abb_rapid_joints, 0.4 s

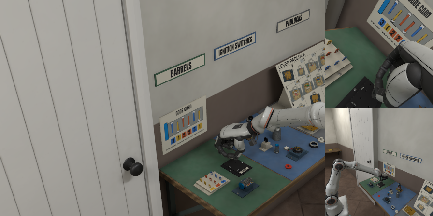R joints 1 14 106 45 32 -81, 702 97 39, 16 8 -98, 85 49 18, 0, tips 24 57 155, 26 74 157, 10 62 97, -14 59 86, -30 57 78. Torso joints 338. Base. Camera -526 939 1144, 79 -36 -49, -45 -89 -8
MoveAbsJ [1.1,13.6,106.1,45.5,32.2,-80.8], vmax, fine, tool0;
g_MoveTo 0.0;
Set_thumb [24.0,56.6,154.7];
Set_index [26.5,74.2,157.1];
Set_middle [9.5,61.9,97.1];
Set_ring [-13.8,58.8,86.4];
Set_little [-30.4,57.2,78.3];
Set_torso [337.8];
Set_base [0.0,0.0,0.0];

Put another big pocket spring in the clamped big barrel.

MoveAbsJ [1.2,13.4,105.6,44.0,32.9,-79.6], vmax, fine, tool0;
Set_thumb [24.2,58.2,153.6];
Set_index [27.5,71.5,155.3];
Set_middle [9.4,62.0,97.0];
Set_ring [-14.0,58.5,86.4];
Set_little [-30.0,57.2,78.3];
Set_base [0.1,-0.1,0.0];
